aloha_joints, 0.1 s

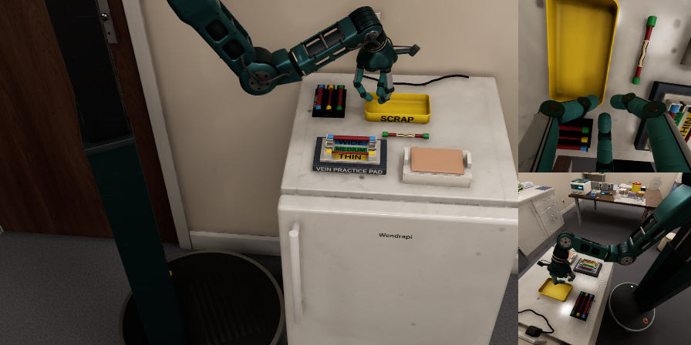R joints 9 23 92 28 -85 134, 555 -29 85, 4 -4 -100, -75 -66 0, 19, tips 0 -18 152, 16 9 152, -15 9 152. Torso joints 753. Base. Camera -78 -1205 987, 19 73 -66, 95 -31 -7
[0.155, 0.404, 1.603, 0.483, -1.488, 2.338, 0.13, 0.000, -0.018, 0.152, 0.016, 0.009, 0.152, -0.015, 0.009, 0.152, 0.753, 0.000, 0.000, 0.000]

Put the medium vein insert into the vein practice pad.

[0.113, 0.382, 1.629, 0.564, -1.584, 2.175, 0.13, 0.000, -0.018, 0.153, 0.015, 0.008, 0.152, -0.015, 0.009, 0.152, 0.753, 0.000, 0.000, -0.001]
